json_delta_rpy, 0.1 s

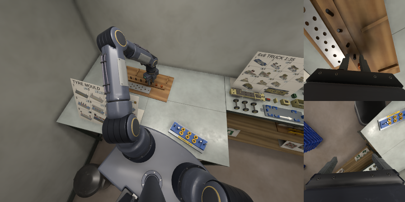R 331 -430 1158, 1 0 -100, 29 96 0, 110. L 497 370 824, -1 0 -100, 96 -27 -1, 30. Base. Head 35 61. Camera 26 37 1577, 39 27 -88, 57 -82 0

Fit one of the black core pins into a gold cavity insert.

{}
